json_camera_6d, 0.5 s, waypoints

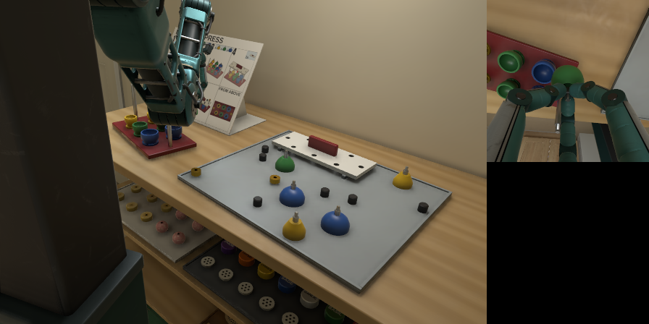R -153 -178 1014, -4 89 45, 45 42 -79, 6, tips 0 -11 152, 10 6 152, -10 6 152. Base. Camera 468, 3 -88 -47
{"arm": {"position": [-0.153, -0.178, 1.014], "rotation": [0.894, -0.170, 0.415, 0.447, 0.419, -0.790], "gripper": 0.006, "thumb": [0.000, -0.011, 0.152], "index": [0.010, 0.006, 0.152], "middle": [-0.010, 0.006, 0.152]}, "base": [0.000, 0.000, 0.000]}

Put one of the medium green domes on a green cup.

{"arm": {"position": [-0.234, -0.203, 1.078], "rotation": [0.797, -0.259, 0.546, 0.603, 0.391, -0.695], "gripper": 0.000, "thumb": [0.000, 0.002, 0.144], "index": [-0.006, -0.004, 0.141], "middle": [0.007, -0.004, 0.141]}, "base": [0.000, 0.000, 0.000]}
